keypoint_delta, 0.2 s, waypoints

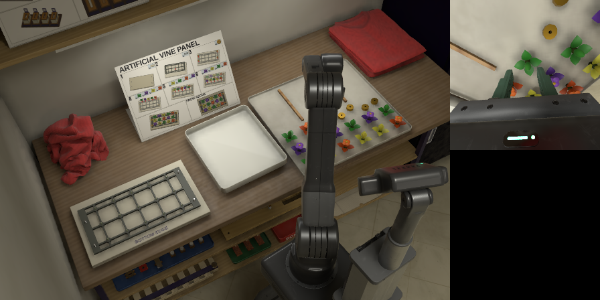R 296 1438 1285, 0 100 -1, 90 0 -43, 42. Base. Camera 1520, -4 79 61, 100 5 0

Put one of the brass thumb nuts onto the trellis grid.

R541500521502499505499499499 B500500500
